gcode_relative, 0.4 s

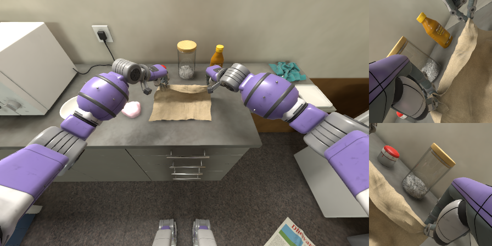R 622 -118 988, 34 0 -94, 89 31 33, 0, tips 13 42 122, 17 52 124, 7 45 62, -10 43 56. L 619 106 988, 35 0 -94, -70 67 -26, 0, tips 17 -47 121, 23 -59 125, 5 -54 123, -12 -53 122. Base. Head 0 54. Camera 93 0 1411, 58 0 -81, 0 -100 0

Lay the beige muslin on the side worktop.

T1 G91 G1 X-35.2 Y0.6 Z2.4
T2 G91 G1 X-34.5 Y4.4 Z2.2
